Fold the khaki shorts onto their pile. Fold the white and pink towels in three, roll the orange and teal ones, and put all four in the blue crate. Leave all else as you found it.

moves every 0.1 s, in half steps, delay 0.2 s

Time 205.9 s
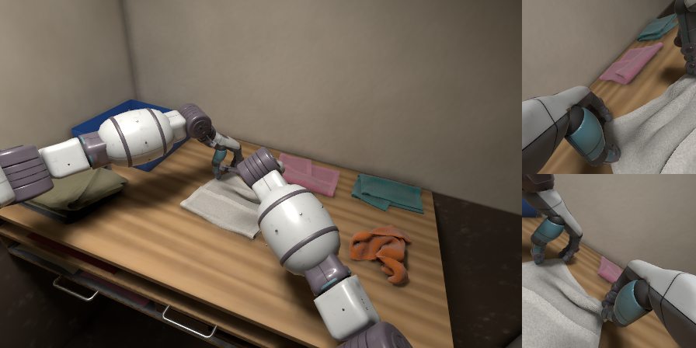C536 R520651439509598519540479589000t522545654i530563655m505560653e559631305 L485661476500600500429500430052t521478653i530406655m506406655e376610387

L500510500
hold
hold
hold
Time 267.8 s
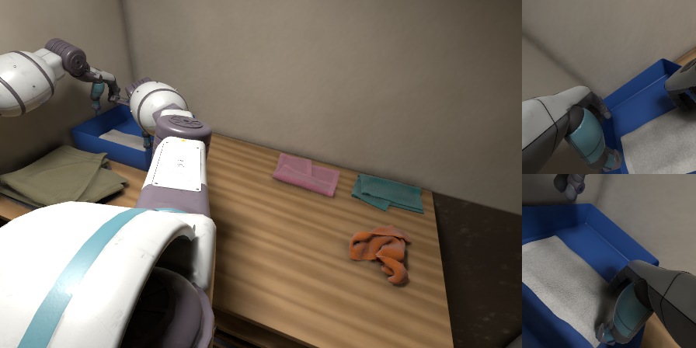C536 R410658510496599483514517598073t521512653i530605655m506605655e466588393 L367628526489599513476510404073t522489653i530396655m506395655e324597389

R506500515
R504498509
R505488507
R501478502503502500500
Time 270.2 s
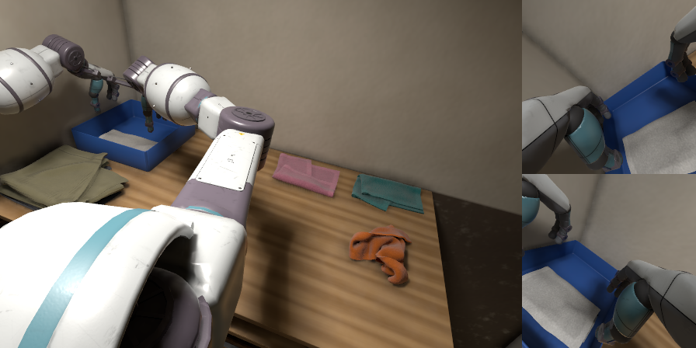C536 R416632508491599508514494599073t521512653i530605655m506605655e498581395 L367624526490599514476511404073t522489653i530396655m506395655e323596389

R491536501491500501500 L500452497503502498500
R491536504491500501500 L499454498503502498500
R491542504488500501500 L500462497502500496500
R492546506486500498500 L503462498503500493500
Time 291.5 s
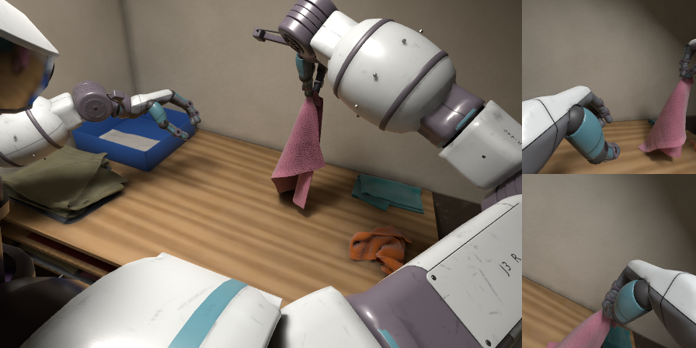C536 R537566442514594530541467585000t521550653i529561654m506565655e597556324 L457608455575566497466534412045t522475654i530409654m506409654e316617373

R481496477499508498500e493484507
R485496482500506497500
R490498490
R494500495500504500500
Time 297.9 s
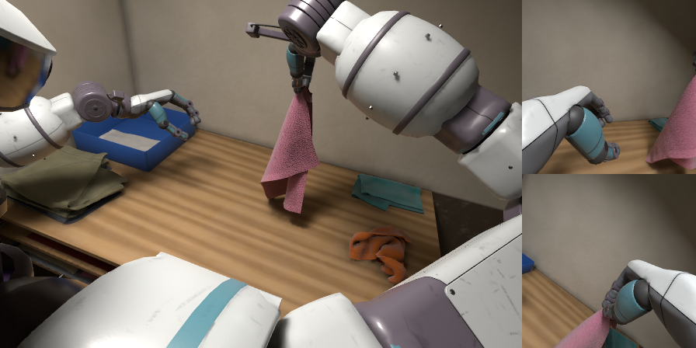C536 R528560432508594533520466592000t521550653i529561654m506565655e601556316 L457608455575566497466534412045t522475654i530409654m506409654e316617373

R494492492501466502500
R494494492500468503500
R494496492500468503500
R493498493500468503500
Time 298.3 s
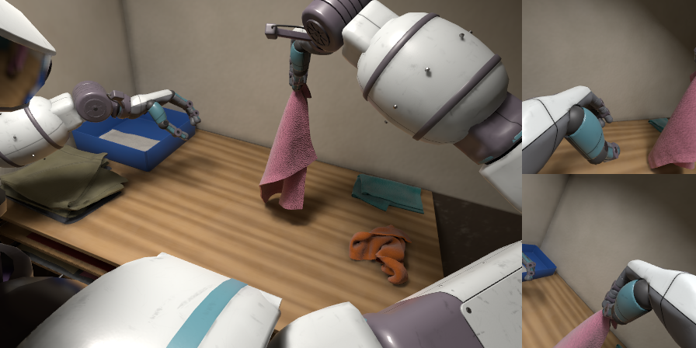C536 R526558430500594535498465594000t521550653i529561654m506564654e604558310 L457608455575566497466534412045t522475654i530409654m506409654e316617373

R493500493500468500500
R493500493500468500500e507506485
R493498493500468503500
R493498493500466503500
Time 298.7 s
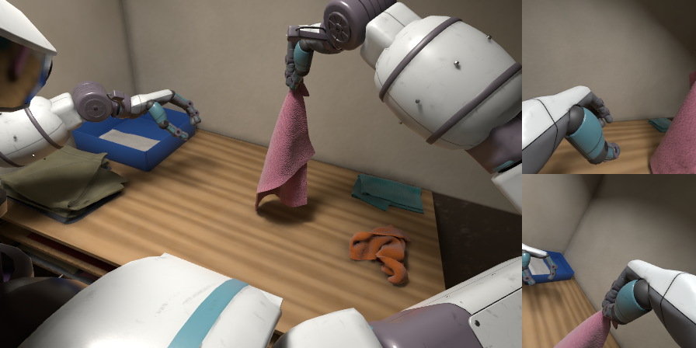C536 R525558428492594533477466591000t521550653i529561654m506564654e605560306 L457608455575566497466534412045t522475654i530409654m506409654e316617373

R493498493500466503500
R493502493501468502500
R493500493501468502500
R493500493498468501500
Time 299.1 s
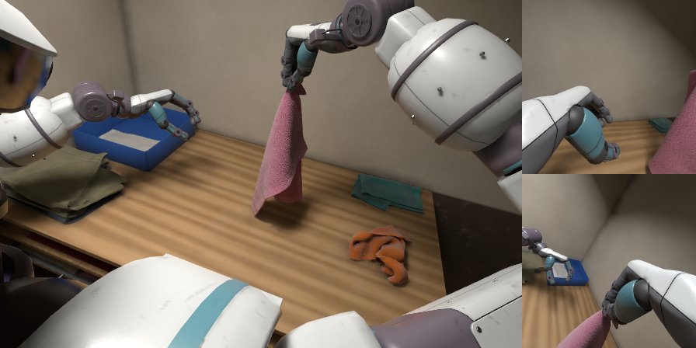C536 R523558427485594531458466584000t522550653i529561654m506564654e606562305 L457608455575566497466534412045t522475654i530409654m506409654e316617373

R493498493498468501500
R491502494498468501500e492512520
R489502495500468500500e490510524
R491500494500468500500e488512528
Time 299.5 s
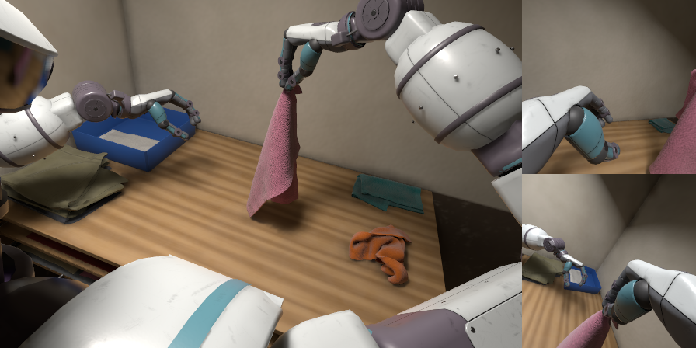C536 R521558425478594526438466571000t522550653i529561654m506564654e605566308 L457608455575566497466534412045t522475654i530409654m506409654e316617373

R491498494498468501500e485514530
R491500494498468501500e483514534
R490500497500468500500e481510535
R490504497500466500500e481510538
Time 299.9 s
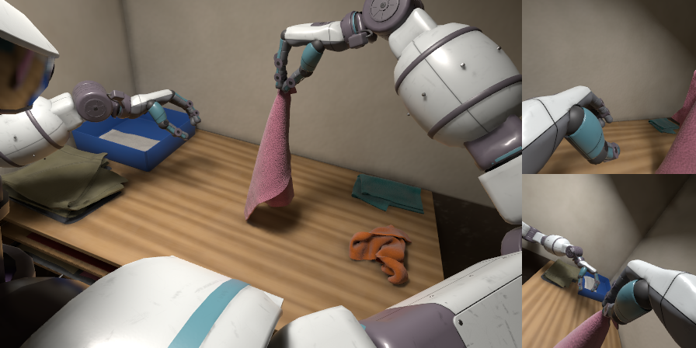C536 R518558423472594520423465554000t522550653i529562654m506563654e603569313 L457608455575566497466534412045t522475654i530409654m506409654e316617373

R490502497497468500500
R490506497497468500500
R492508499500468500500
R492512499500468500500
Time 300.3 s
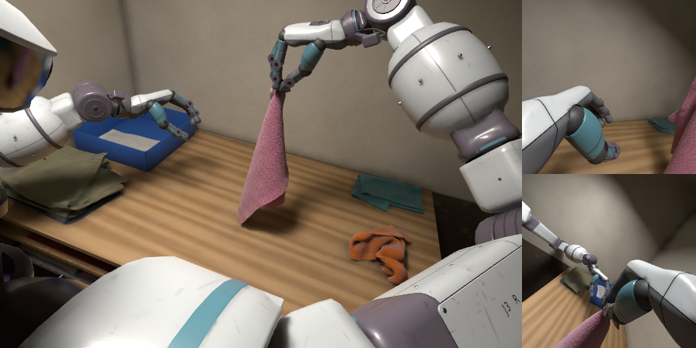C536 R516558422468594513413465535000t522550653i529562654m506563654e599571320 L457608455575566497466534412045t522475654i530409654m506409654e316617373

R490514497499468498500
R490516500499468498500
R490516500499470498500
R490516500497472500500e477500533
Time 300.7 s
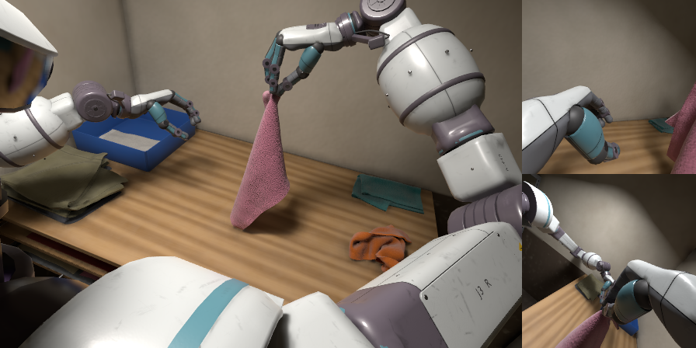C536 R515560421466594506407465513000t522550653i529562654m506563654e594573328 L457608455575566497466534412045t522475654i530409654m506409654e316617373

R493512500499478498500
R494510499500482500500
R497504500500488500500
hold
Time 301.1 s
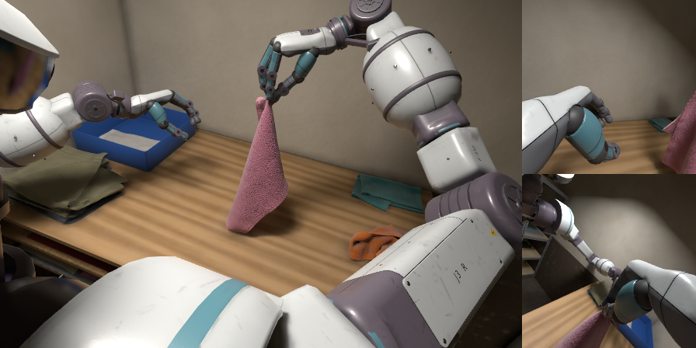C536 R513564420466594498406466495000t522550653i529562654m506563654e589574335 L457608455575566497466534412045t522475654i530409654m506409654e316617373

R500502500499496498500
hold
hold
hold
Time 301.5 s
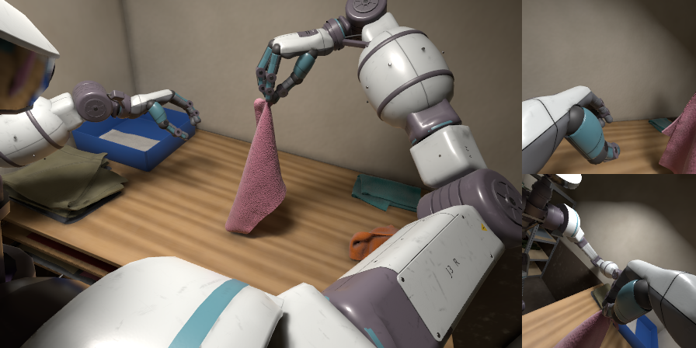C536 R512564420466594496407466490000t522550653i529562654m506563654e587574337 L457608455575566497466534412045t522475654i530409654m506409654e316617373

hold
hold
hold
hold
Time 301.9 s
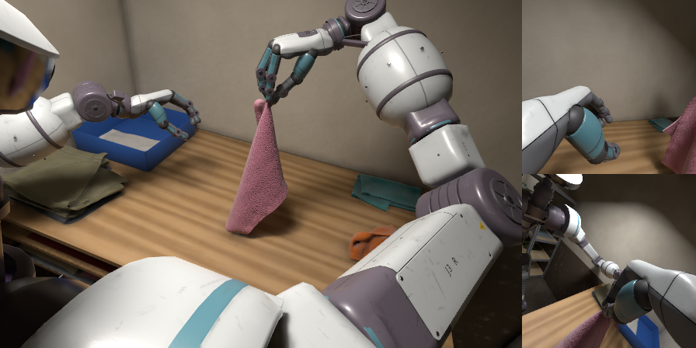C536 R512564420466594496407466489000t522550653i529562654m506563654e587574338 L457608455575566497466534412045t522475654i530409654m506409654e316617373

hold
hold
hold
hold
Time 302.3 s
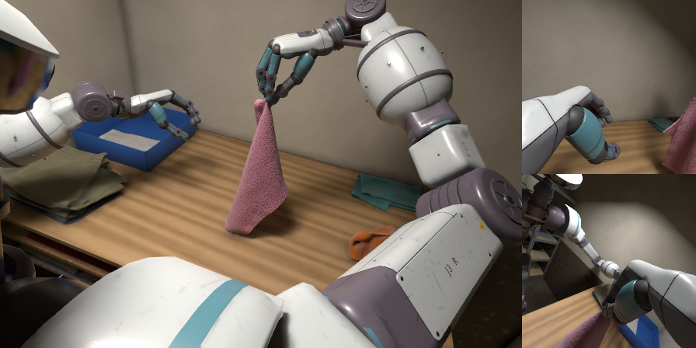C536 R512564420466594496407466489000t522550653i529562654m506563654e587574338 L457608455575566497466534412045t522475654i530409654m506409654e316617373

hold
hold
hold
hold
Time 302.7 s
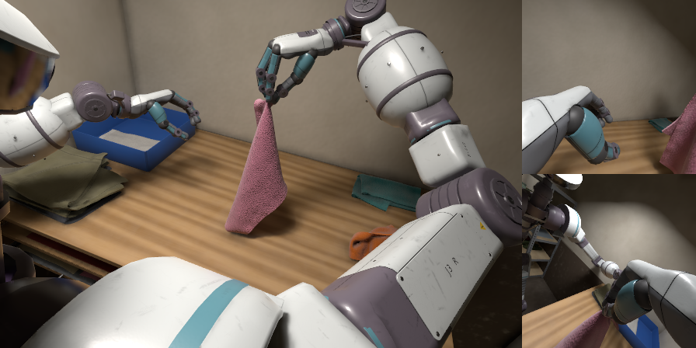C536 R512564420466594496407466489000t522550653i529562654m506563654e587574338 L457608455575566497466534412045t522475654i530409654m506409654e316617373

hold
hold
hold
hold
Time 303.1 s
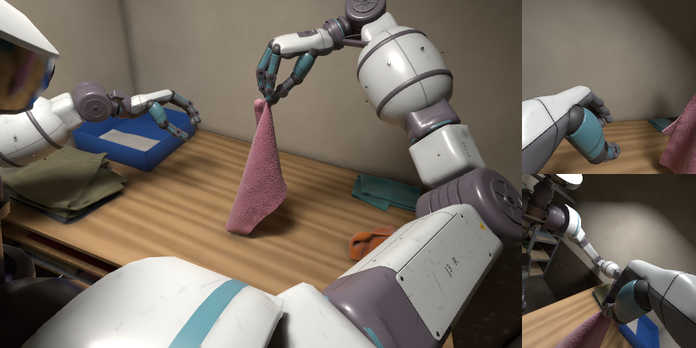C536 R512564420466594496407466489000t522550653i529562654m506563654e587574338 L457608455575566497466534412045t522475654i530409654m506409654e316617373

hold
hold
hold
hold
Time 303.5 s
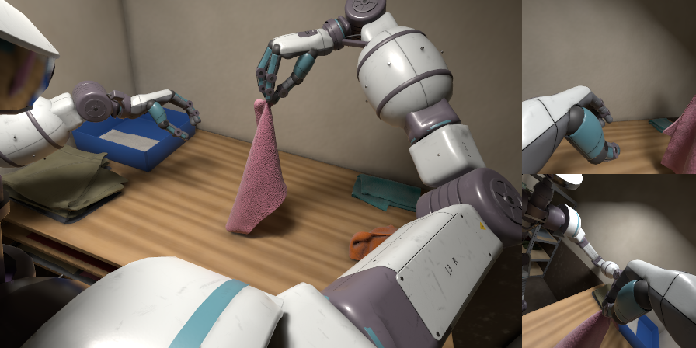C536 R512564420466594496407466489000t522550653i529562654m506563654e587574338 L457608455575566497466534412045t522475654i530409654m506409654e316617373

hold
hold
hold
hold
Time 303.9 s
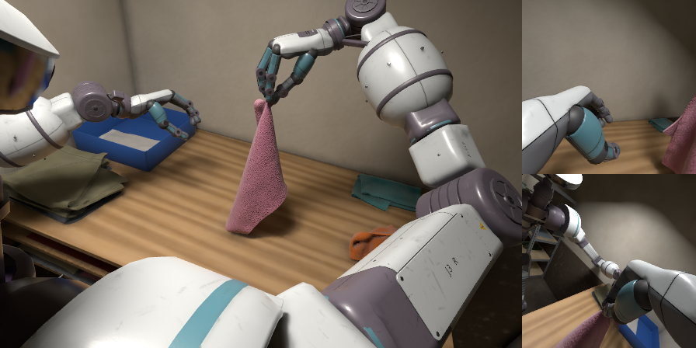C536 R512564420466594496407466489000t522550653i529562654m506563654e587574338 L457608455575566497466534412045t522475654i530409654m506409654e316617373

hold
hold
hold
L504500502499502498500
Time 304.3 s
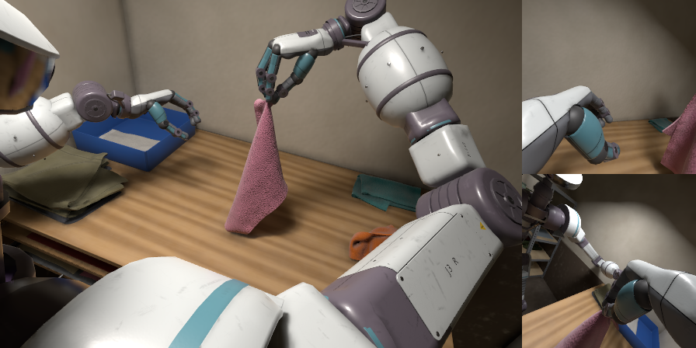C536 R512564420466594496407466489000t522550653i529562654m506563654e587574338 L457608455575566497466534412045t522475654i530409654m506409654e316617373

L509500506495506496500
L516502513485512493500
L524504517480516489500
L532504521475518486500
L537504521472520485500
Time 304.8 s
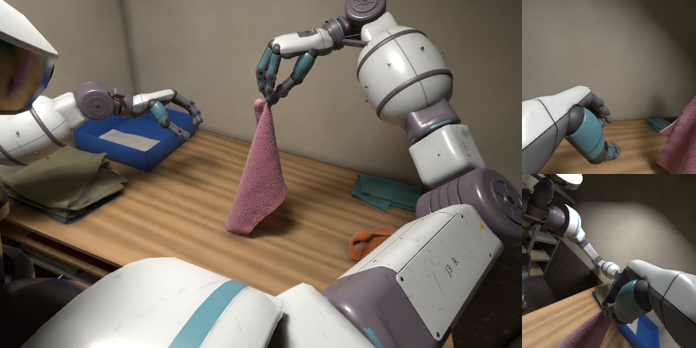C536 R512564420466594496407466489000t522550653i529562654m506563654e587574338 L459608456576564490463531412045t522475654i530409654m506409654e318617375

L537502518472520485500
L538504515474520487500
L535504512475518486500
L536502509478518486500
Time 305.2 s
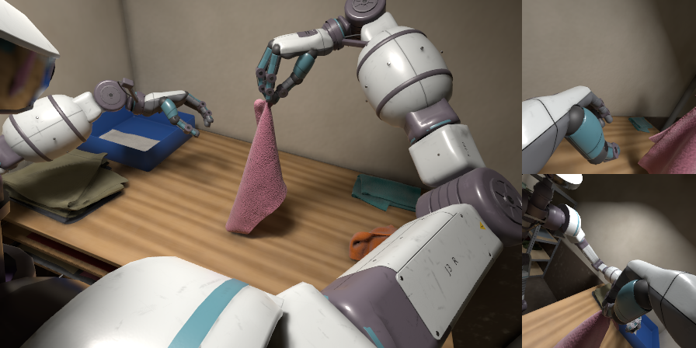C536 R512564420466594496407466489000t522550653i529562654m506563654e587574338 L467608459579552468453518414045t522475654i530409654m506409654e330623381

L535504507479516488500
L536504506480514489500
L535506505481514491500
L533504501483512493500
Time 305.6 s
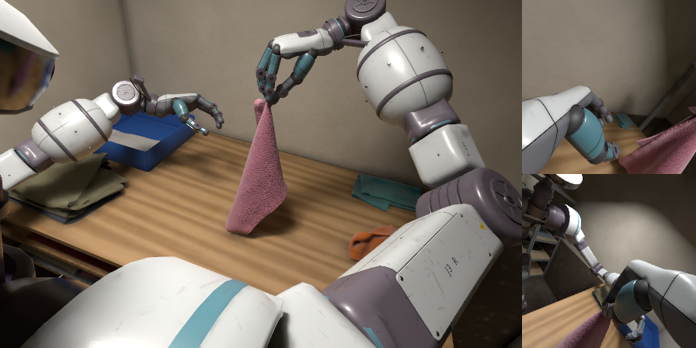C536 R512564420467594496407466489000t522550653i529562654m506563654e587574338 L474608460578538450443509418045t522475654i530409654m506409654e343629387

L533504499484510492500
L532502497487510492500e539506509
L531504495489508495500
L531500495492506496500
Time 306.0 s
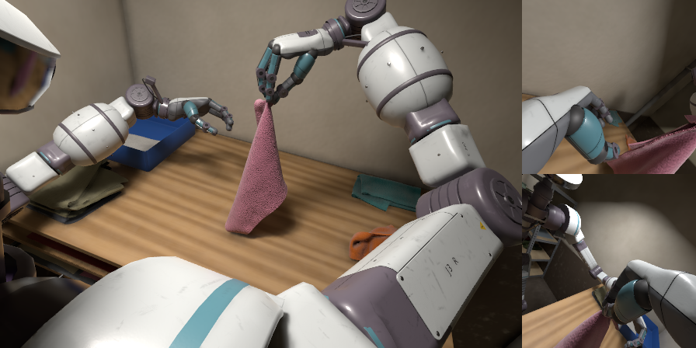C536 R512564420466594496407466489000t522550653i529562654m506563654e587574338 L481608460575525439436503423045t522475654i530409654m506409654e354632390

L530508491493504497500
L532504490495504496500
L529500489
L528502488
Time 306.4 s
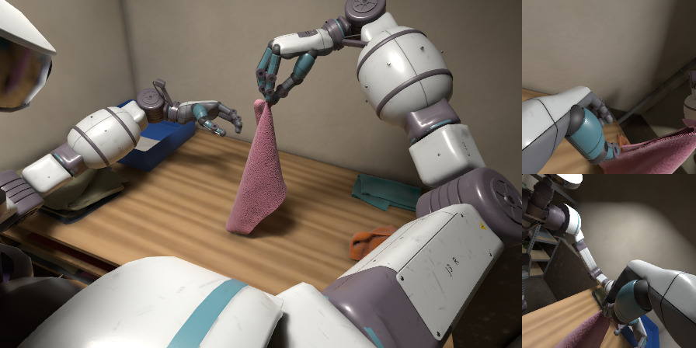C536 R512564420466594496407466489000t522550653i529562654m506563654e587574337 L487609459572519434432501426045t522475654i530409654m506409654e360633391

L527502483
L527506479
L525506477
L524506475
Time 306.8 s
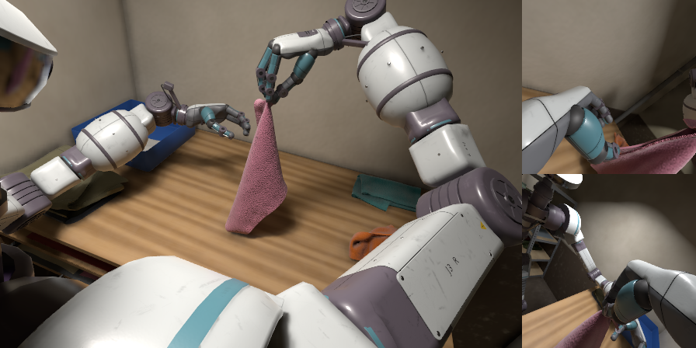C536 R512564420466594496407466489000t522550653i529562654m506563654e587574337 L494609456572517432431500427045t522475654i530409654m506409654e364635392

L521508475
L518508477
L512504482
L507500490
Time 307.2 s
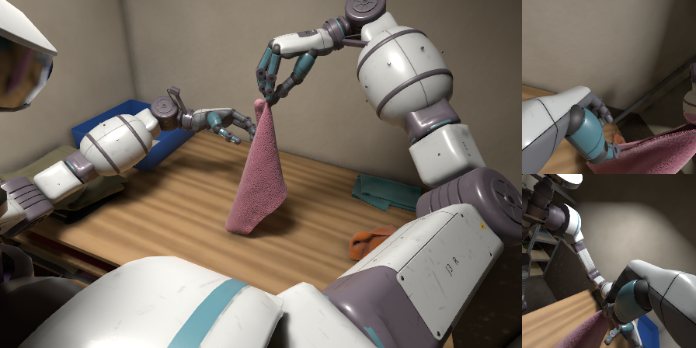C536 R512564420466594496407466489000t522550653i529562654m506563654e587574337 L499610451572517433431500427045t522475654i530409654m506409654e365637390

hold
L502500499
hold
hold
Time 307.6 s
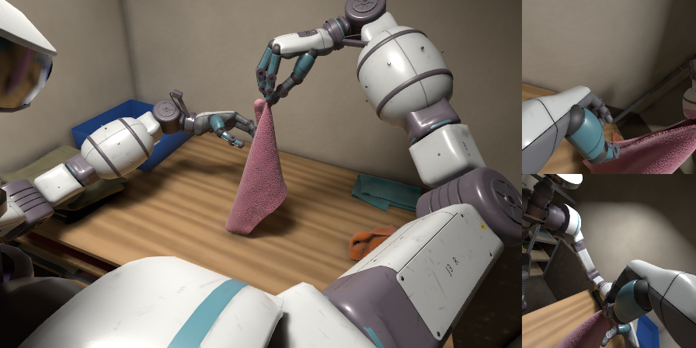C536 R512564420466594496407466489000t522550653i529562654m506563654e587574337 L501611449572517433431500427045t522475654i530409654m506409654e365638390

hold
L500500497
L504502495
L506504491
L510504486e496498501
L513504484e494500499
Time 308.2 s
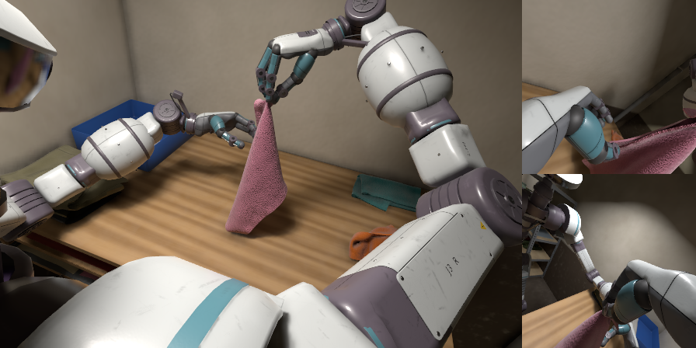C536 R512564420466594496407466489000t522550653i529562654m506563654e587574337 L501611448572517433431500427045t522475654i530409654m506409654e365638389

L513506481
L515508480
L515506480
L513504481
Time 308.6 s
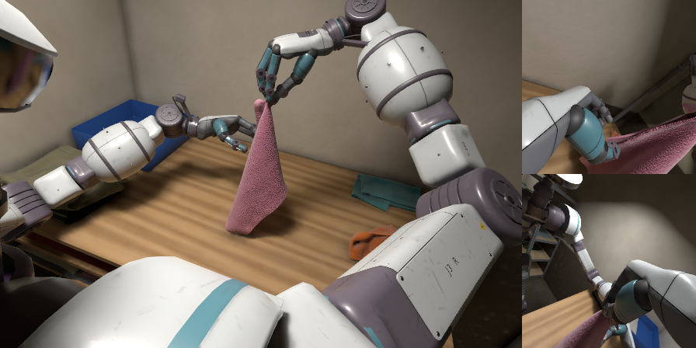C536 R512564420466594496407466489000t522550653i529562654m506563654e587574337 L503612445572517433431500427045t522475654i530409654m506409654e365638389

L510506483
L507502490
L505502494
hold
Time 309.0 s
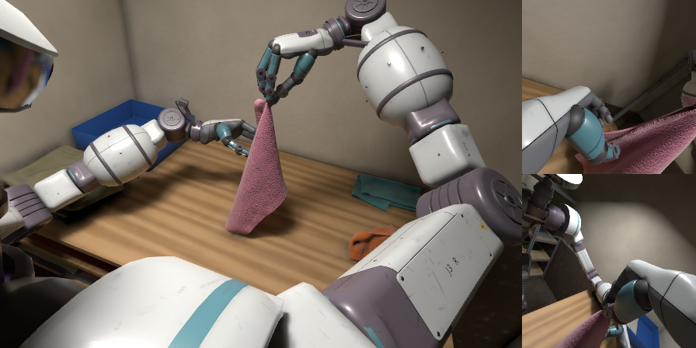C536 R512564420466594496407466489000t522550653i529562654m506563654e587574337 L506614440572517433431500427045t522475654i530409654m506409654e365640388

hold
L500500500
hold
Lt500497499i500501500m500501500
L503500498t500494499i500504500m500505500
L505500494t500494500
Li500504500m500505500
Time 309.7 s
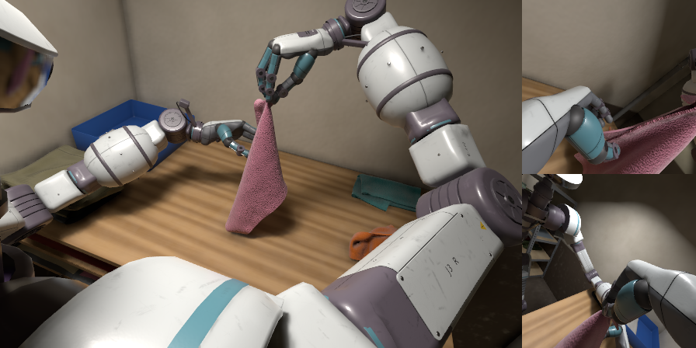C536 R512564420466594496407466489000t522550653i529562654m506563654e587574337 L507614440572517433431500427045t522474654i530409654m506409654e365640388

Lt500497500i500504500m500505500
Lt500496500i500504500m500505500
Lt500496500i500504500m500505500
Lt500496500i500504500m500505500
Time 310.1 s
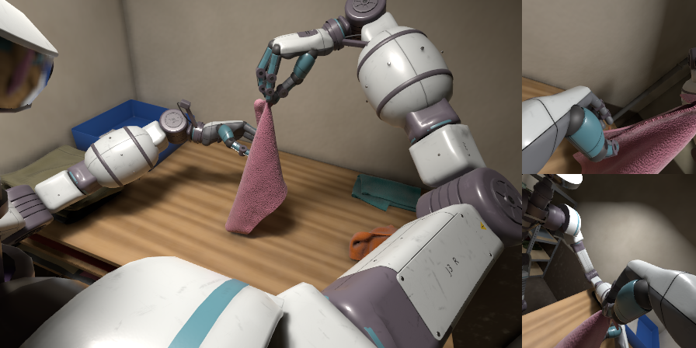C536 R512564420466594496407466489000t522550653i529562654m506563654e587574337 L508614439572517433432500427033t522468653i530414654m506415654e365640388

Lt499496500i500504500m500505500
Lt499496500i500504500m500505500
Lt500496500i500504500m500505500
Lt500496500i500504500m500505500
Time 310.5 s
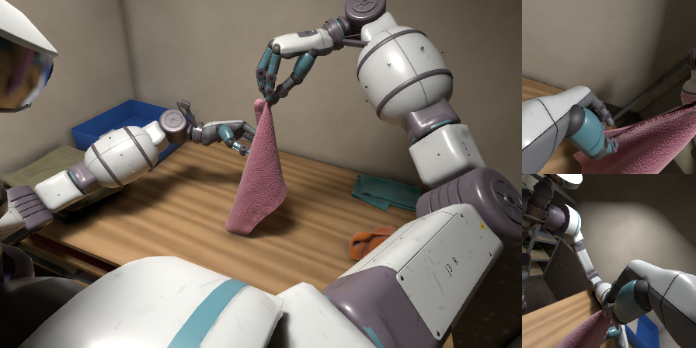C536 R512564420466594496407466489000t522550653i529562654m506563654e587574338 L508614439572517433431500427023t522464653i530419654m506421654e365640388

Lt500495500i500504500m500505500
Lt500495500i500504500m500505500
Lt500495500i500505500m500505500
Lt500495500i500505500m500505500
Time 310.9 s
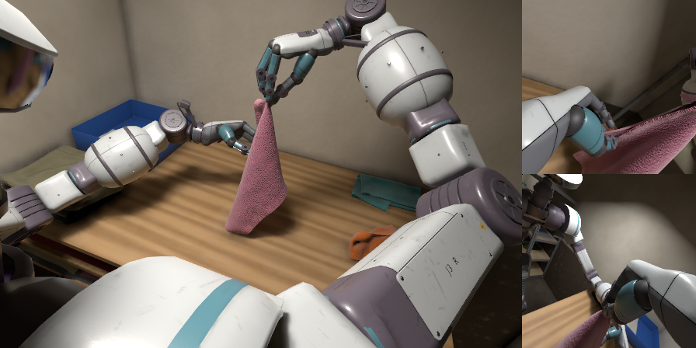C536 R512564420466594496407466489000t522550653i529562654m506563654e587574337 L508614439572517433431500427013t521459653i530424654m506427654e365640388

Lt500495500i500505500m500505500
Lt500495500i500505500m500505500
Lt500495500i500505500m500505500
Lt500494500i500506500m500506500
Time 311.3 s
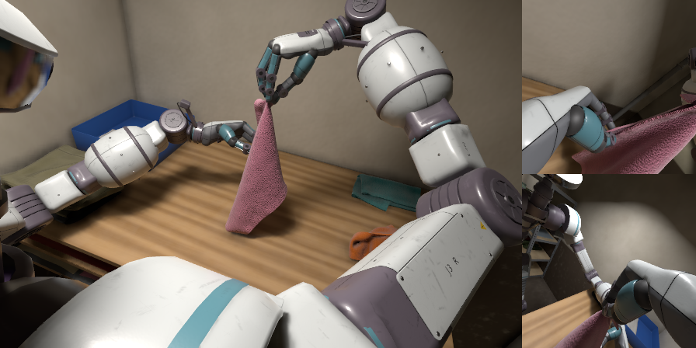C536 R512564420466594496407466489000t522550653i529562654m506563654e587574337 L508614439572517433431500427001t522453654i530430655m506433655e365640388

Lt500496499i500507499m500505499
Li500508499
Lt501481494i500511496m500507496
Lt503468488i499518492m501511494
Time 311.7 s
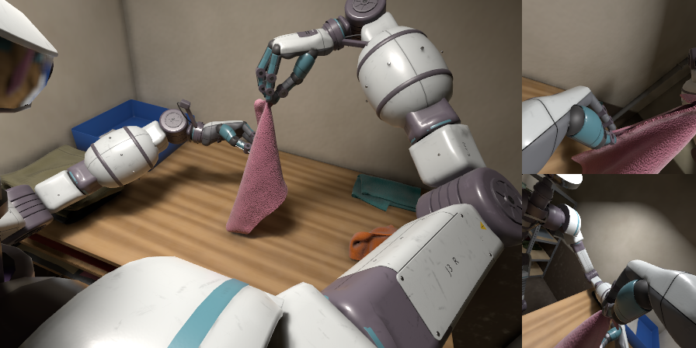C536 R512564420466594496407466489000t522550653i529562654m506563654e587574337 L508614439572517433431500427000t521454655i530433656m506436656e365640388

Lt504458481i498524488m501514492
hold
hold
Lm503509495
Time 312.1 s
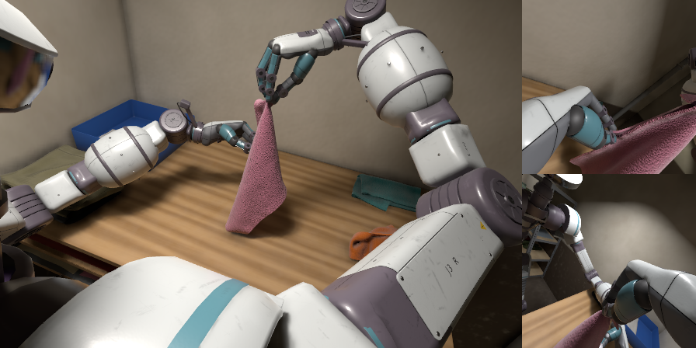C536 R512564420466594496407466489000t522550653i529562654m506563654e587574337 L508614439572517433431500427000t522452654i531434655m505438655e365640388

hold
hold
Lt503461482
hold
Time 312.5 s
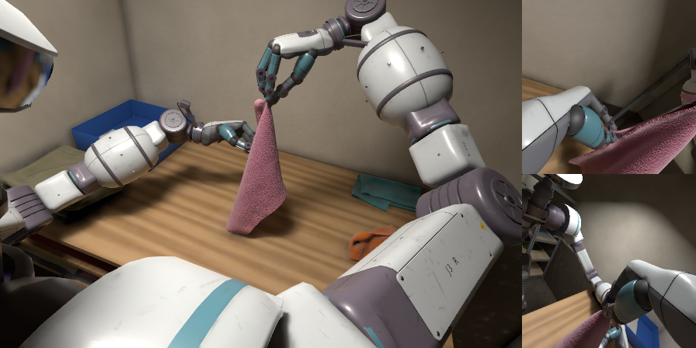C536 R512564420466594496407466489000t522550653i529562654m506563654e587574337 L508614439572517433431500427000t523451654i532434655m505442653e365640388

hold
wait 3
R500498503500502500500 L500498503
R501498504500504500500 L499498506501500502500
R503498508500506500500 L495496511504498502500
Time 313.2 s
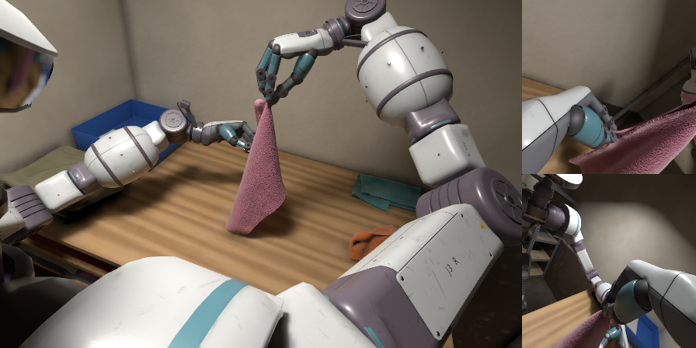C536 R512564420466594496407466489000t522550653i529562654m506563654e587574337 L508614439572517433431500427000t523451654i532434655m505442653e365640388

R504498509500510500500 L493494515504498502500
R506498515500514500500 L491490519504498502500
R507496520501518502500 L490488524507496503500
R509498523500522500500 L488486531509494506500
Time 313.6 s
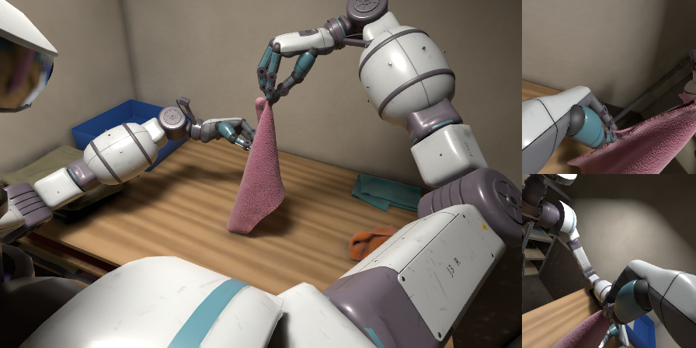C536 R513564422466594497406466493000t522550653i529562654m506563654e587574337 L507613441572519433432501427000t523451654i532434655m505442653e365639388

R508496526500524500500 L484484536510494507500
R509496530500528500500 L481480538512494506500
R510496532500530500500e514490482 L481480538513494508500
R513498532500530500500e514490482 L481478538513494508500
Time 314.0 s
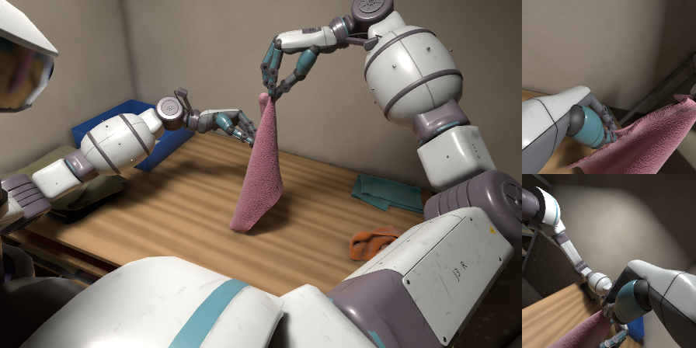C536 R515563428466594503406466510000t522550653i529562654m506563654e589574335 L504610448574526438435503424000t523451654i532434655m505442653e364635391

R512496531501530502500e513492484 L481476538516492508500
R510500532501530502500e511494485 L481478538516492508500
R510500532500530500500 L481474535514492510500
R510500532500530500500 L480474534514492510500
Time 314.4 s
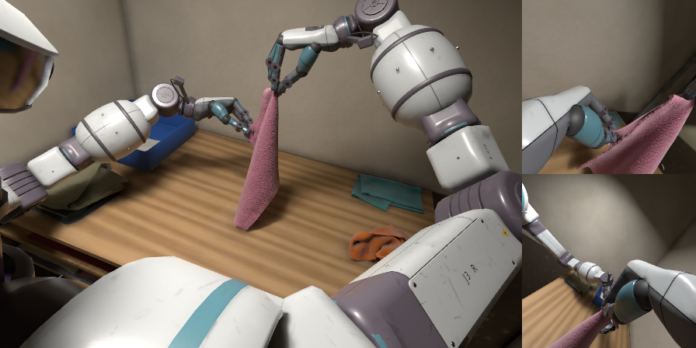C536 R517563435467594509411466530000t522550653i529562654m506563654e591572332 L500606457575537445438507422000t523451654i532434656m505442653e362629395

R510502532500530500500 L478476535515492511500
R510500532500530500500 L477474536518492512500
R509500530500530500500 L477472533518492512500
R509502530498532501500 L479472532518490512500
